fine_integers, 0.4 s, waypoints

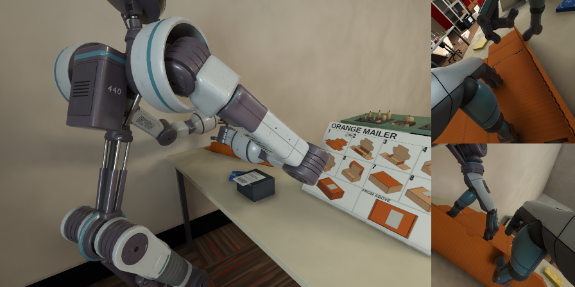R 700 -84 79, 54 -5 -84, 83 -9 55, 34, tips 22 20 139, 23 96 141, 8 54 93. L 808 1 21, 2 -2 -100, 13 99 -2, 113, tips 21 9 153, 30 -124 154, 6 -126 154. Base. Camera -433 -581 481, 82 50 -29, 50 -86 -9
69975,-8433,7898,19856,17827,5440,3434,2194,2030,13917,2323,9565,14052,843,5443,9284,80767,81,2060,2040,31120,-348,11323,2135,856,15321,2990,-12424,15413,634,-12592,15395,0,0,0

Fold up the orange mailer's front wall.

73460,-9818,6096,22215,16999,3668,3839,2137,1650,13903,2344,9547,14021,837,5427,9327,80446,442,-909,2285,31397,-59,9857,2235,56,15521,2995,-12461,15459,930,-12315,15718,-11,-50,4
